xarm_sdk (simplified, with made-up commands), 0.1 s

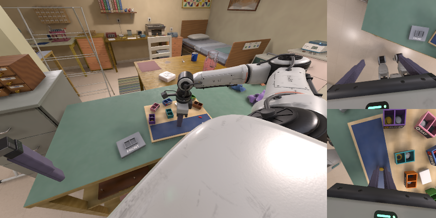R 319 -412 22, 0 0 -100, 59 -81 0, 16. L 350 106 225, 0 0 -100, 0 -100 0, 128. Base. Head -48 43. Camera 125 -62 496, 48 -54 -68, -75 -66 0
right.set_servo_cartesian([319.3, -412.1, 22.3, 179.8, 0.1, 36.1])
right.set_gripper_position(105)
left.set_servo_cartesian([350.1, 106.1, 224.7, 180.0, 0.0, 0.0])
left.set_gripper_position(850)
base.move(0.0, 0.0, 0.0)
head.move(-48.3, 43.2)

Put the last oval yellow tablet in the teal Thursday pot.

right.set_servo_cartesian([319.6, -412.4, 23.5, 179.8, 0.1, 35.8])
right.set_gripper_position(91)
base.move(-0.1, 0.0, 0.0)
